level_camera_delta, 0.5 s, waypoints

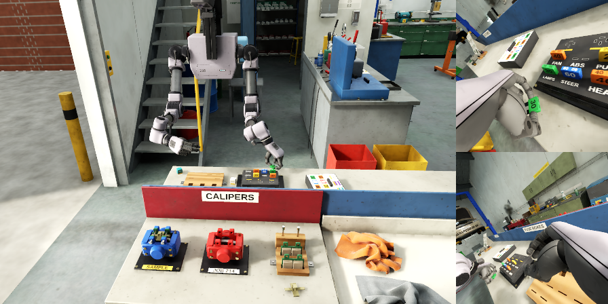R -181 699 1465, 92 37 15, 23 -18 -96, 20, tips 15 29 124, 22 64 125, 5 64 125, -11 40 66, -27 38 59. L 221 858 1507, -3 100 2, -79 -4 61, 13, tips 15 -26 108, 22 -64 109, 5 -44 70, -11 -40 61, -27 -38 56. Base. Camera 884, -1 45 89, 100 3 0

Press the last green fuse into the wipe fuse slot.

R507484497479491509501t500500500i500500500m500500501r500500500l500501500 L380443487523531540487t501490497i499510496m500500495r500499495l500499497 B500500500
